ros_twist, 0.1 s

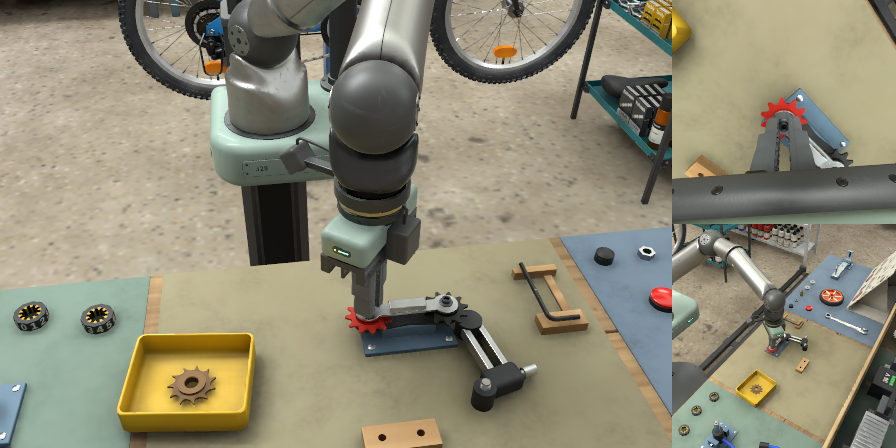R 635 76 934, 0 0 -100, -79 62 0, 8. Base. Camera 1128 -21 1426, -78 10 -62, 13 99 -1

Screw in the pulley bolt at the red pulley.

twist: {linear: {x: 0.000, y: 0.000, z: 0.000}, angular: {x: 0.00, y: -0.01, z: -2.29}}
gripper: {position: 0.000}
cmd_vel: {linear: {x: 0.000, y: 0.000}, angular: {z: 0.00}}
